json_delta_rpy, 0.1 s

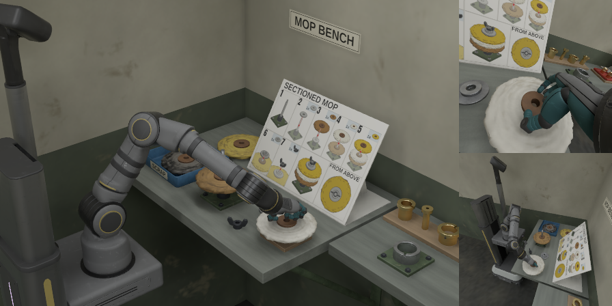R 453 -286 55, 22 38 -90, 87 -50 0, 28, tips 14 13 92, 13 68 92, 5 37 53. Base. Camera -678 -1549 1180, 53 70 -48, 79 -61 -2

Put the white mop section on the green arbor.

{"arm": {"position": {"x": -0.1, "y": 0.1, "z": 1.7}, "grip": 0.15}}
